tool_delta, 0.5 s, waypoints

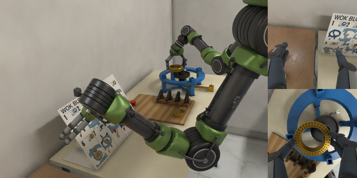R 231 546 1542, -4 98 18, 98 0 22, 92, tips 0 -55 145, 12 54 146, -12 53 147. L -216 432 699, -59 74 31, 47 0 88, 126, tips 0 75 145, 12 -74 147, -12 -74 147. Base. Camera 719, -3 41 91, 100 8 0

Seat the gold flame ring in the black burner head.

R513550518500500500485t500522500i500481500m500483500 L500500500 B500500500
